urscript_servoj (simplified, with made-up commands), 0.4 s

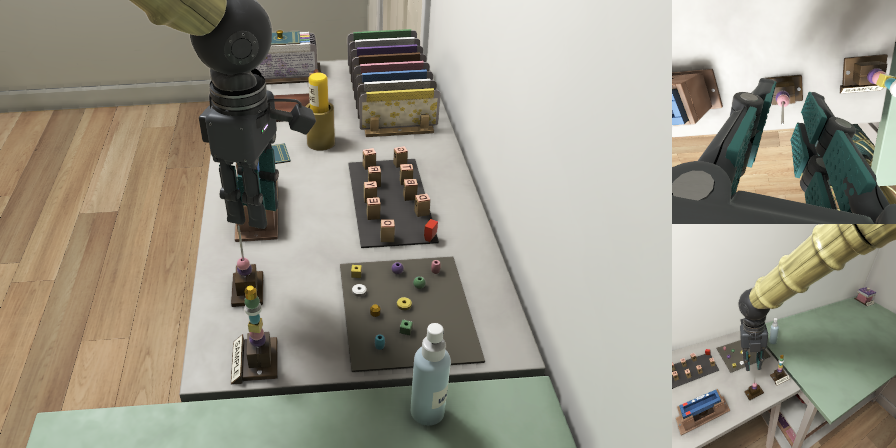R joints 141 -10 -14 103 26 -42 39, 744 -258 158, 0 0 -100, -89 -45 0, 27. Torso joints 621. Base. Camera 331 -836 691, 54 56 -63, 70 -71 -2
servoj([2.4557, -0.1809, -0.2366, 1.8059, 0.4454, -0.7355, 0.6873])
rq_move(194)
set_torso([0.621])
set_base([0.000, 0.000, 0.0000])

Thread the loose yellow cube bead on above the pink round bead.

servoj([2.3916, -0.0280, -0.1555, 1.6577, 0.1867, -0.7571, 0.2366])
set_base([0.000, 0.000, -0.0001])
